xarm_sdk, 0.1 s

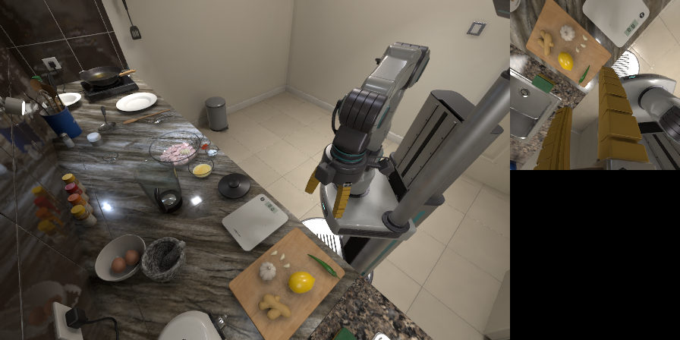R 246 285 319, 0 0 -100, 17 -99 0, 77. Camera 399 635 754, 7 -70 -71, -100 -9 -1
arm.set_servo_cartesian([246.2, 285.4, 318.7, 179.8, 0.1, 9.7])
arm.set_gripper_position(648)

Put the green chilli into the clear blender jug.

arm.set_servo_cartesian([240.6, 294.2, 270.5, 180.2, 0.0, 13.2])
arm.set_gripper_position(581)
